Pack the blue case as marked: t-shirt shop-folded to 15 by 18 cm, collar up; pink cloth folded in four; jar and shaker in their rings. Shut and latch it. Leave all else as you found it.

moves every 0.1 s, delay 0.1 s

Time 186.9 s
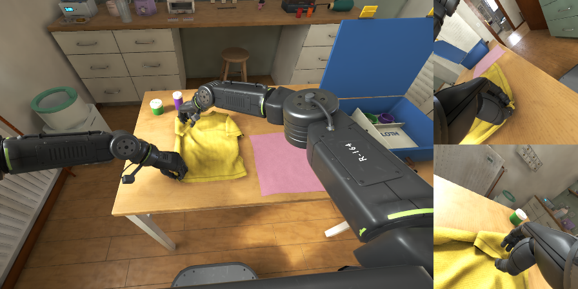C552 R471626376494600500415494553023t513522604i518557605m503557605r489558602l477560592e546562316 L467631321505600501401506488000t513464602i517452604m503451604r489455602l476453592e389557279

R501511499
R501507498
hold
hold
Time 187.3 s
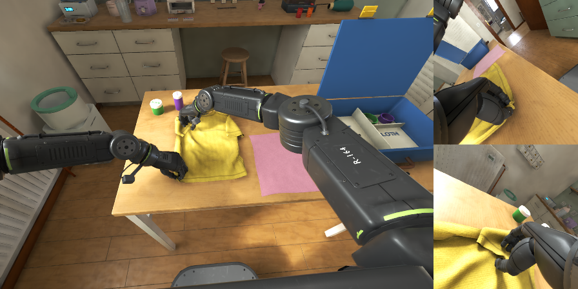C552 R471630376494600500415495553023t513521604i518557605m503557605r489558602l477560592e544565315 L467631321505600501401506488000t513464602i517452604m503451604r489455602l476453592e389557279

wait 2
Rt500501500i500498500m500499500r500498500l500498500
Rt500504500r500494500l500494500
R502499498t500501500m500498500r500498500l500498500
Rt500502500i500499500m500499500r500495500l500495500
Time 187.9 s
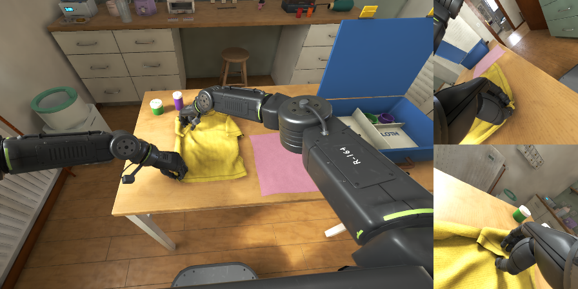C552 R471630376494600500415495553020t513523604i518556605m503556605r489555602l477556592e544565315 L467631321506600501401506488000t513464602i517452604m503451604r489455602l476453592e389557279

R503499498t500507498i500496499m500498499r500496500
R503499498t500503500i500497500m500497500r500499500l500499500
R504499498t500502500i500498500m500499500r500498500l500498500
R503499497t501507498i499496499m500498500r500498500
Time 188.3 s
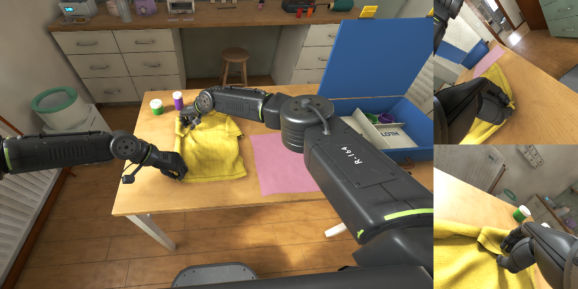C552 R472630376494600500415495553013t513527603i518553605m503554605r489552602l477554592e545565315 L467631321506600501401506488000t513464602i517452604m503451604r489455602l476453592e389557279

R503499497t501515495i499491497m501495498r500496500l500496500
R503499497
R503499498m500496499
Ri500495499r500499500l500499500
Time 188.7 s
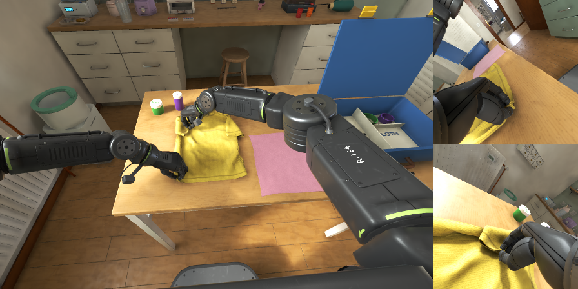C552 R472630376494600500415495553000t514536601i517548604m504549603r489548602l477550592e547565316 L467631321506600501401506488000t513464602i517452604m503451604r489455602l476453592e389557279

Rt501507497r500499500l500499500
Ri500494498m500498500r500498500l500498500
R501500498t501507498i500493498
Rr500498500
Rt501508498m500498500l500499500
Rt501509497i499492498m500497500r500498500l500498500
Ri499491497
R501499499t501509496m500497499r500498500l500498500
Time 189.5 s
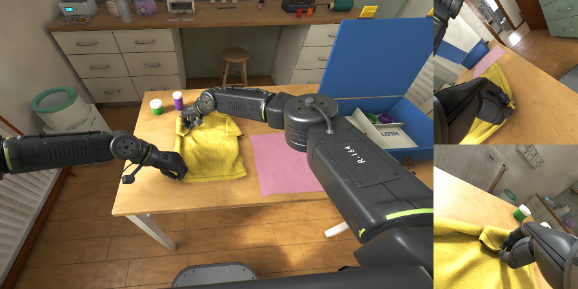C552 R473630375494600500415495553000t514537602i517548605m503547604r489545602l477546592e547564316 L467631321505600501401506488000t513464602i517452604m503451604r489455602l476453592e389557279

Rt501510496i500490497r500498500l500498500
hold
Rm501497499
Rt501511495i499490496r500499500l499499500
Rm500496499
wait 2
Ri500489496
hold
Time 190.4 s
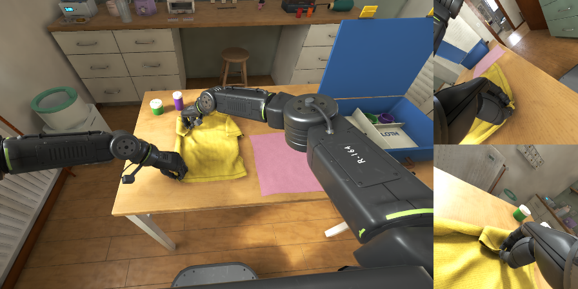C552 R473630375494600500415495553000t513537602i518548605m503545605r489542602l476544592e547564316 L467631321505600501401506488000t513464602i517452604m503451604r489455602l476453592e389557279

hold
Rr500499500l500499500
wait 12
R501496499 L501500499
R501492499 L501499499500500501500
R502489499 L501498499
R503487499 L502497499
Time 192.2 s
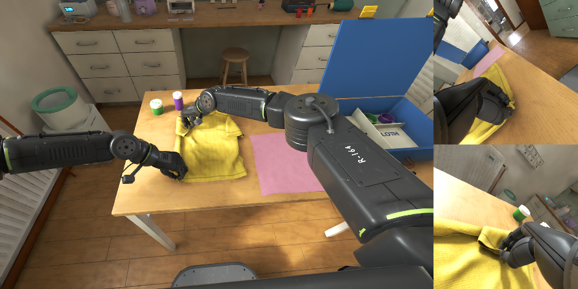C552 R473629375494600500415495553000t513538602i519547606m503545605r489541602l477543592e547564316 L467631321505600501401505488000t513464602i517452605m503452604r489455602l476453592e389557279

R504486499 L502496499500500502500e504495505
R504484499500500499500 L503495499r500501500l500501500e505493506
R506484499499500499500 L504495499500500503500
R507483499 L505495499500500503500
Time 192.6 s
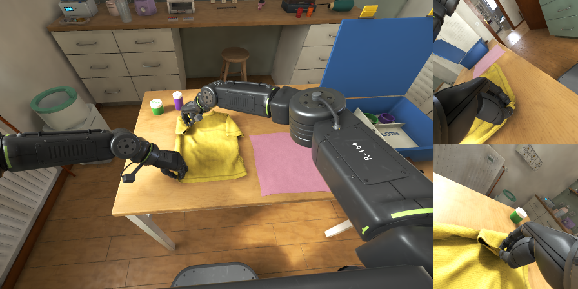C552 R473625375494600500415495553000t513538602i519547605m503545605r489541602l477543592e549561316 L468630320504600500401504488000t513464602i517452605m503452604r489455602l476454592e390555280

R508484499499500499500 L505495499500500504500
R509484500499500498500 L506494500499500505500
R511485500498500498500 L508494500499500506500
R512485500498500497500e505489500 L509494500499500507500
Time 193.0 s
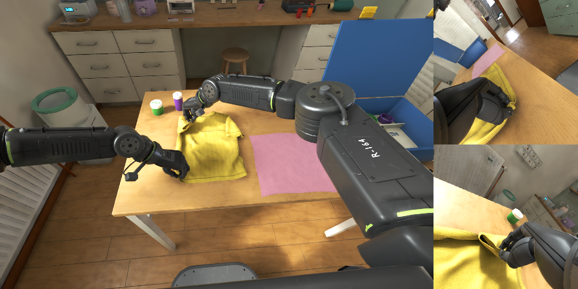C552 R476621376496600499415497553000t513538602i519547605m503545605r489541602l477543592e551558317 L469629321500600500401500488000t513464602i517452605m503452604r489456602l476454592e391553282

R513487500498500497500e505490500 L510495499499500508500
R514489500498500497500e505492500 L509496499499500508500m500503499
R510493500e502496500 L507497499
hold
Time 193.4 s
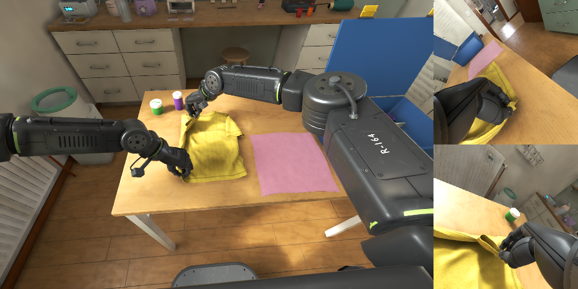C552 R480616376499600496415501553000t513538602i519547605m503545605r489541602l477543592e553553317 L471627321491600498401491488000t513464602i517452605m503452604r489456602l476454592e395549286

R502498499
hold
hold
hold
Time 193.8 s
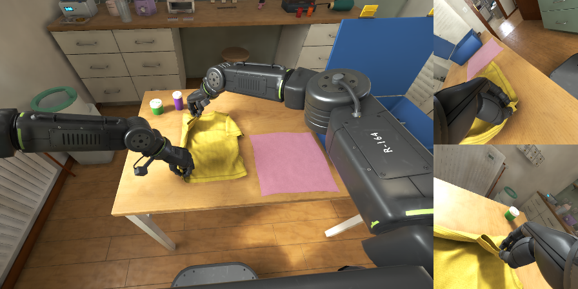C552 R481615376500600496415502553000t513538602i519547605m503545605r489541602l477543592e554553317 L472627321489599498401489488000t513464602i517452605m503452604r489456602l476454592e397548288

hold
hold
L501500500
hold
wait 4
